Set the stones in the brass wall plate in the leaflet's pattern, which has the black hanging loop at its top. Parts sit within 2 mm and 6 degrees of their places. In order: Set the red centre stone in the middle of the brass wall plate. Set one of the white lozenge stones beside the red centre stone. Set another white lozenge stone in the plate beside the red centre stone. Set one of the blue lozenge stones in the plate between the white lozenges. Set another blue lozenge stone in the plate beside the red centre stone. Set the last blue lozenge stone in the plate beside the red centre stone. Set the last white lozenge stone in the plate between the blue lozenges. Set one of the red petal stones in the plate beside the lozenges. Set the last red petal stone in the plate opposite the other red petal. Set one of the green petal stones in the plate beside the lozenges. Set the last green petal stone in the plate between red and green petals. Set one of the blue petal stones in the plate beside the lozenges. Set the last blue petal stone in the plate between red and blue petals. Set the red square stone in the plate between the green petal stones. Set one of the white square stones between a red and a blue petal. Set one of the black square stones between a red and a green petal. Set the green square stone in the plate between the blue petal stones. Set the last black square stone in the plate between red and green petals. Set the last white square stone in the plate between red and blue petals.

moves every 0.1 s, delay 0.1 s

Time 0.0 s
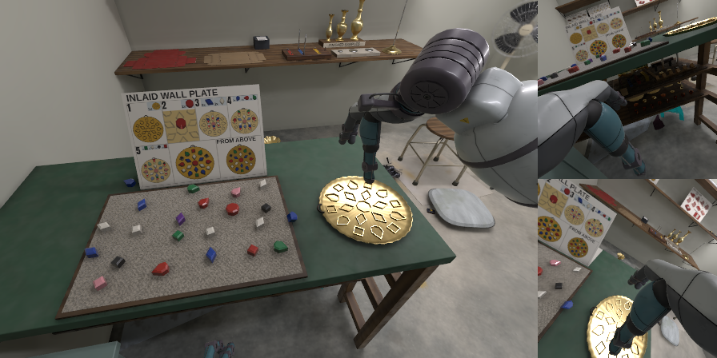C542 R552582369501600500488500599119t521487652i530630654m506630655e646579293 L482667276522594526523521405119t522514652i530370654m506370654e492610125

hold
B500499501
B500496503
B499492505
B499487508
B499483511
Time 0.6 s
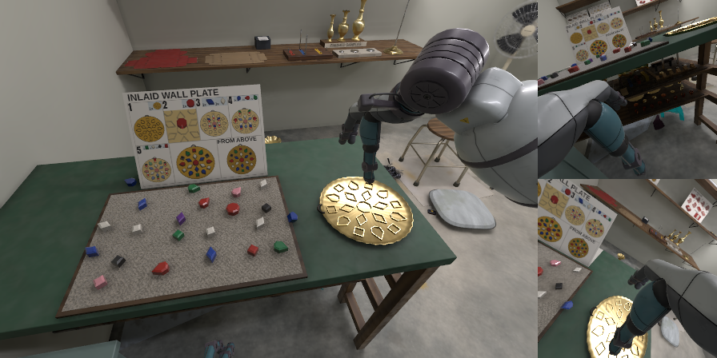C542 R552582369501600500488500599119t521487652i530630654m506630655e646579293 L482667276522594526523521405119t522514652i530370654m506370654e493610125

B499479514
B498476516
B498473518
B498470520
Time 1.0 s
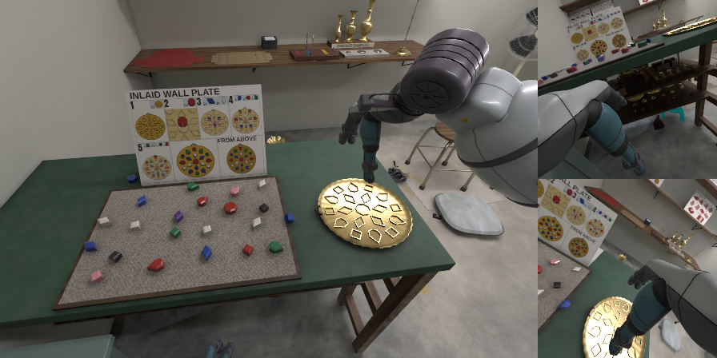C542 R552582369501600500488500599119t521487652i530630654m506630655e647579294 L482667276522594526523521405119t522514652i530370654m506370654e495610125

B499467522
B499465524
B498463525
B498462525
